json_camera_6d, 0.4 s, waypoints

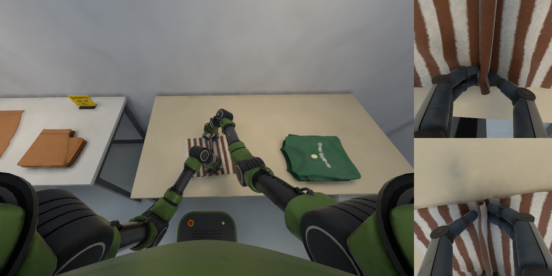R 26 6 986, 0 53 85, 100 -4 2, 17, tips 0 -18 145, 12 16 146, -12 16 146. L 36 193 866, 0 54 84, 100 -4 2, 17, tips 0 18 145, 12 -16 146, -12 -16 145. Base. Head 0 57. Camera 1651, 0 -54 -84
{"right": {"position": [0.026, 0.006, 0.986], "rotation": [-0.043, -0.844, 0.534, 0.999, -0.037, 0.023], "gripper": 0.017, "thumb": [0.000, -0.018, 0.145], "index": [0.012, 0.016, 0.146], "middle": [-0.012, 0.016, 0.146]}, "left": {"position": [0.036, 0.193, 0.866], "rotation": [-0.041, -0.841, 0.539, 0.999, -0.037, 0.018], "gripper": 0.017, "thumb": [0.000, 0.018, 0.145], "index": [0.012, -0.016, 0.146], "middle": [-0.012, -0.016, 0.145]}, "base": [0.000, 0.000, 0.000], "head": [0.001, 1.002]}

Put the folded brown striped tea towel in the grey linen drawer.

{"right": {"position": [0.026, 0.010, 0.989], "rotation": [-0.043, -0.842, 0.538, 0.999, -0.038, 0.022], "gripper": 0.000, "thumb": [0.000, 0.004, 0.135], "index": [0.012, -0.002, 0.140], "middle": [-0.012, -0.001, 0.140]}, "left": {"position": [0.036, 0.195, 0.869], "rotation": [-0.041, -0.839, 0.542, 0.999, -0.036, 0.021], "gripper": 0.000, "thumb": [0.000, -0.001, 0.137], "index": [0.012, 0.000, 0.141], "middle": [-0.012, -0.001, 0.141]}, "base": [0.000, 0.000, 0.000], "head": [-0.001, 1.003]}
